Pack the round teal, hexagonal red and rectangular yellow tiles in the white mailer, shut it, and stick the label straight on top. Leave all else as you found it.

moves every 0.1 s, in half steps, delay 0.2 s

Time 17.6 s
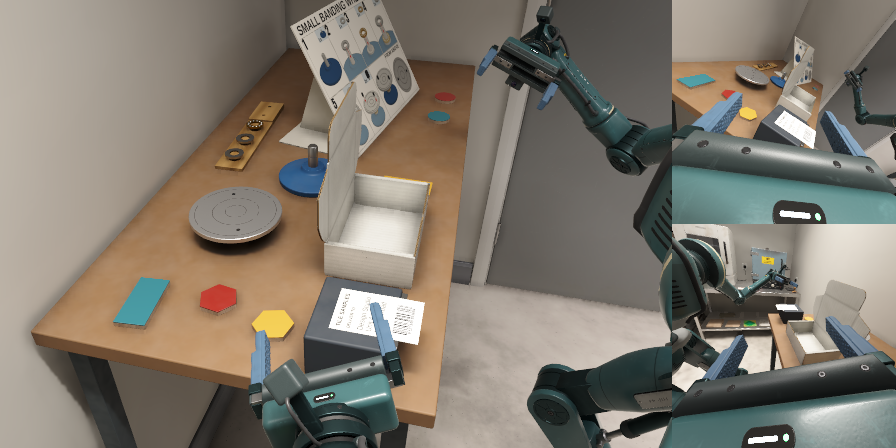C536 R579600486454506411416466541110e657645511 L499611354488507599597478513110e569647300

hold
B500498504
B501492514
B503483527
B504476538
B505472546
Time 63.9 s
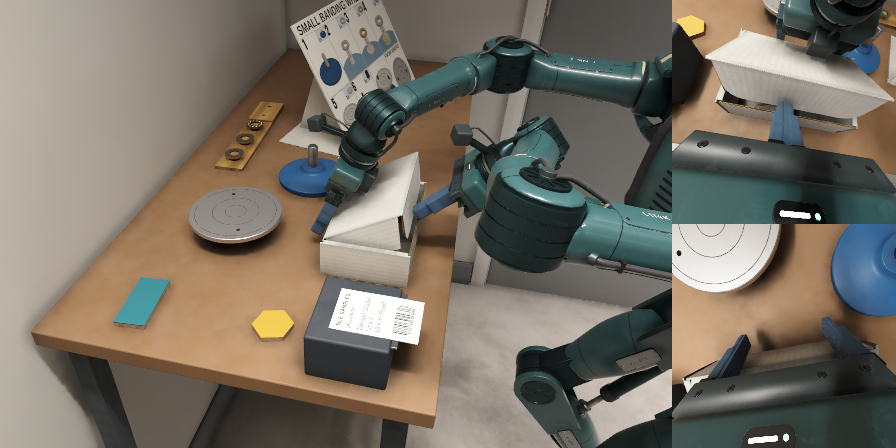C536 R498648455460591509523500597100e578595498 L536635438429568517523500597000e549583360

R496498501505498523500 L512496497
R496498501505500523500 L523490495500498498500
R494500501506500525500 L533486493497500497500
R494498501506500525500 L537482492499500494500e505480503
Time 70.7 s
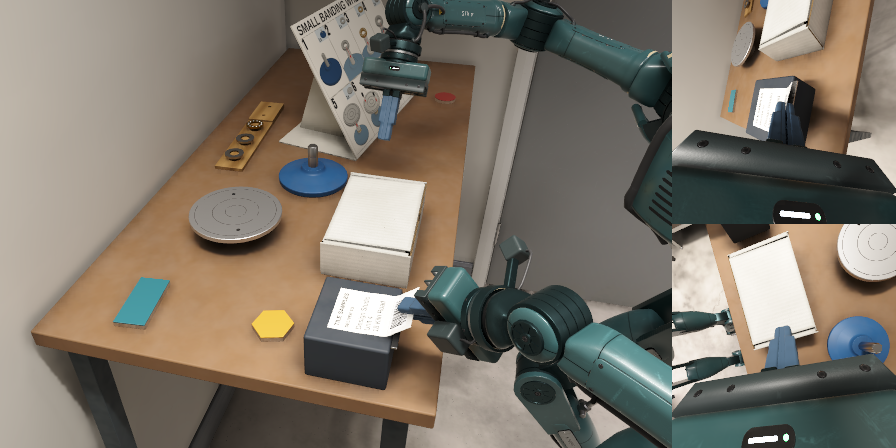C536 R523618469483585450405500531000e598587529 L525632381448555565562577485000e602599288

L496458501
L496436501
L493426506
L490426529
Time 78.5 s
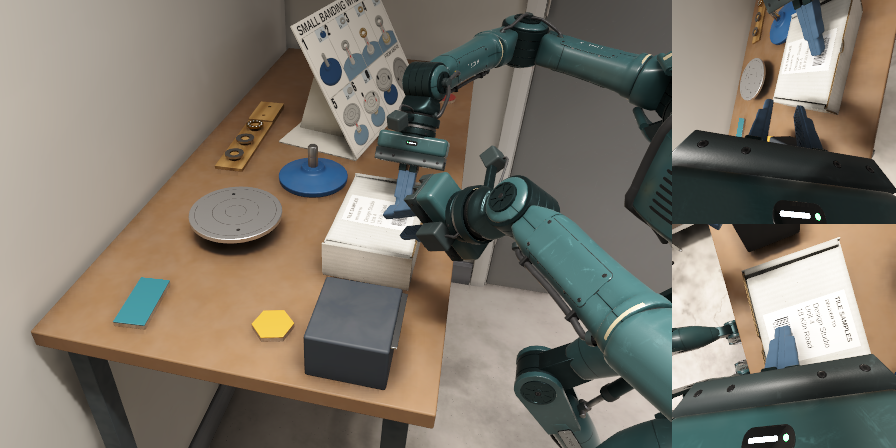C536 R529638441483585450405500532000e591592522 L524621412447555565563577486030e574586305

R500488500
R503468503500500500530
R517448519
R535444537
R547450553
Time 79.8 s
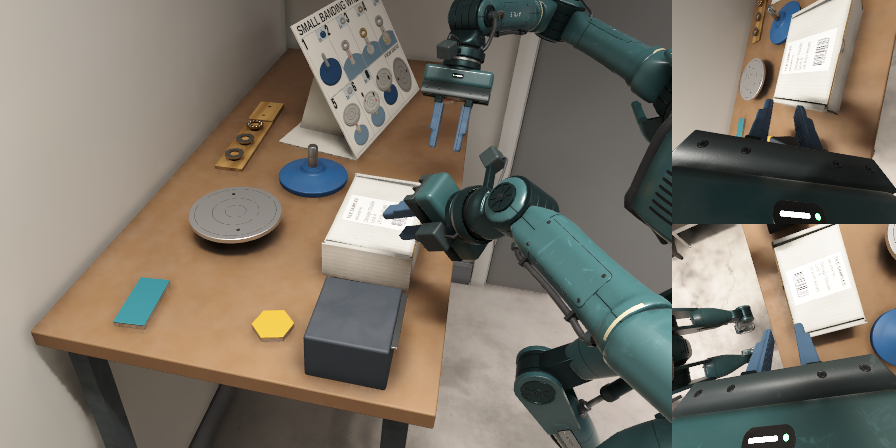C536 R549618461483585450405500531030e611585539 L524621412447555565563577486030e574586305

hold
hold
hold
hold
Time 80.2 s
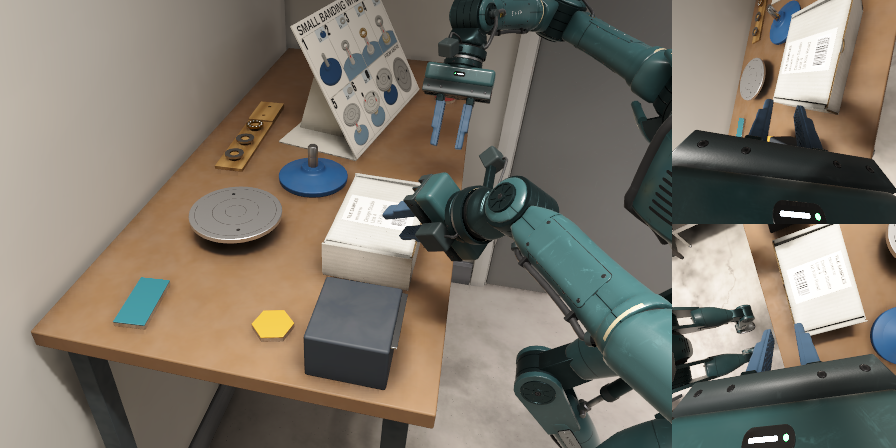C536 R549617461483585450405500531030e612585539 L524621412447555565563577486030e574586305

hold
hold
hold
hold
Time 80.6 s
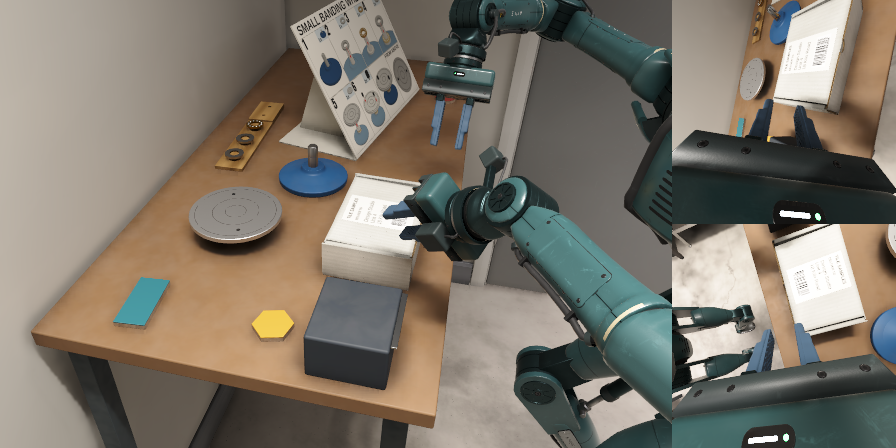C536 R549617461483585450405500531030e612585539 L524621412447555565563577486030e574586305

done
